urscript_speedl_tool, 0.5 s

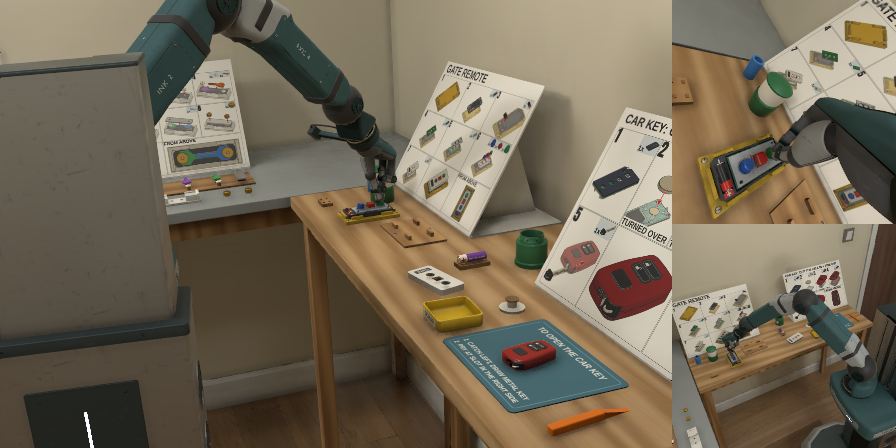R 59 470 1546, 0 100 0, 66 0 75, 0, tips 15 43 125, 16 53 126, 7 44 64. Base. Camera 514, -2 32 95, 100 7 0

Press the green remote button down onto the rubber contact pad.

speedl(in_tool([0.000, 0.000, -0.032, 0.00, 0.00, 0.00]), a=5)
rq_move(255)
set_thumb([0.000, 0.002, -0.001])
set_index([0.000, -0.001, -0.001])
set_middle([0.000, -0.002, 0.005])
set_base([0.000, 0.000, 0.000])
